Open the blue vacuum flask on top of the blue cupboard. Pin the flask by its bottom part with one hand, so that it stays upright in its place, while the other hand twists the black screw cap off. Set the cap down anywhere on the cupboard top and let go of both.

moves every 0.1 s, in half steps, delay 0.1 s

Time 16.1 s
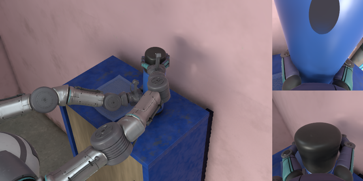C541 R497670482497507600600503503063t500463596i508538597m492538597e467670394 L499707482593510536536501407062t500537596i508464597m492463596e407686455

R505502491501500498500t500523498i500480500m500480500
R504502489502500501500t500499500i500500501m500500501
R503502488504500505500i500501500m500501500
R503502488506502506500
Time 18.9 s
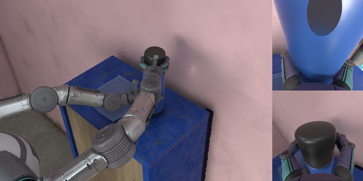C541 R497670480504508600600507496067t500458596i508537597m492537597e468665389 L499707483593510536536501407062t500537596i508464597m492464596e407686455

R502502497500484500500i500500501m500500501
hold
R499500497500510500500t500501500i500501500m500501500
R498498499499524502500t500498500i500502500m500502500
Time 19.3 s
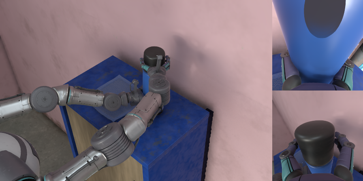C541 R498670480500507600600507499071t500456595i508538598m492538597e468666390 L499707483593510536536500407062t500537596i508464597m492464596e407686455

R496500500496544502500t500495500i500506500m500506500
R495500501495564501500i500506500
R493500500493578500500t500500501
R495498501495588501500t500504501i500502499
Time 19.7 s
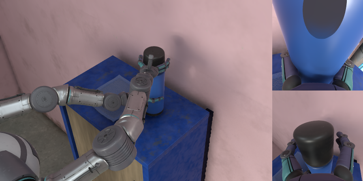C541 R497670480543512590590507456081t500452595i508544597m492544597e469665387 L499707483593510535536500407062t500537596i508464597m492464596e407686455

R496496502495590501500t500509501i500497500m500497500
R498496503495588501500i500493499m500493499
R497498501496570502500t500501500i500496499m500496499
R498500499497546501500i500496499m500497499
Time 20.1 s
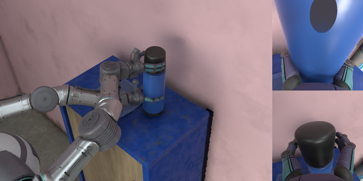C541 R497670480586515548548506412071t500456595i508539597m492539597e456664404 L499707483593510535536500407062t500537596i508464597m492464596e407686455

R501500498497526501500t500501501i500499500m500499500
R502500497500512500500t500522502i500485501m500485501
R504500498500498500500t500540497i500472498m500472498
R504500498500486500500t500549489i500465494m500465494
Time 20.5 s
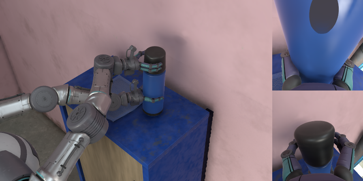C541 R497670480591516539539505408067t500457596i508536597m492536597e451666408 L499707483593510535536500407062t500537596i508464597m492464596e407686455

R504500498503470499500i500465493
R506500497504450498500t500548487i500463492m500464492e566490434
R506500494504436498500t500546488i500465492m500465492
R506500494505428499500t500542491i500468494m500468494
